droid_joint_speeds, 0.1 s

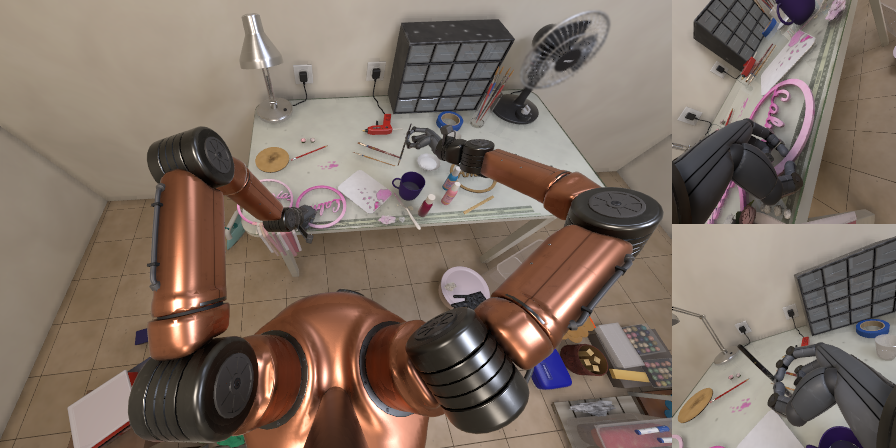R joints 60 63 54 87 14 13 -16, 622 -261 227, 27 88 -40, 93 -35 -14, 0, tips 14 30 91, 21 42 91, 5 37 53, -9 36 47. L joints 0 68 -5 108 -12 -29 -25, 479 58 -3, 1 0 -100, -85 53 -1, 4, tips 15 -26 90, 16 -46 91, 5 -37 53, -9 -36 47. Torso joints 160. Camera 45 -5 771, 48 -4 -87, -7 -100 0

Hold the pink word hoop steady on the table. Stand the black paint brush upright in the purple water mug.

[0.22, -0.20, 0.10, 0.22, 0.03, 0.06, 0.02, 1.00, 0.000, 0.000, 0.000, 0.000, 0.000, 0.000, 0.000, 0.000, 0.000, 0.000, 0.000, 0.000, 0.00, 0.00, 0.00, 0.00, 0.00, 0.00, 0.00, 1.00, 0.000, 0.000, 0.000, 0.000, 0.000, 0.000, 0.000, 0.000, 0.000, 0.000, 0.000, 0.000, 0.000]
